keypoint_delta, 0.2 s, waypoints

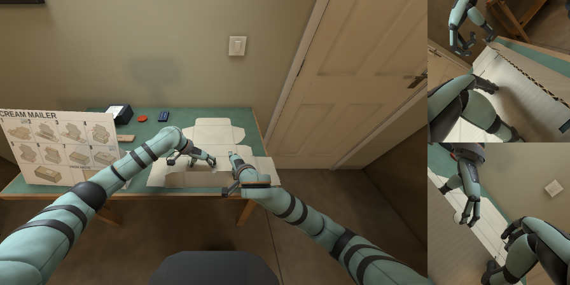R 73 487 304, -4 95 30, -16 -31 94, 28, tips 13 12 90, 13 69 92, 5 37 62. L -51 542 348, 3 100 1, -100 3 0, 81, tips 13 11 103, 18 -89 104, 3 -92 105. Base. Head 0 40. Camera 553, 0 74 67, 100 0 0

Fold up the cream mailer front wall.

R501514518501501496499498504t500498500i500500500m500500500 L500512501502499497490502496t501494502i500500500m502507502 B500500500
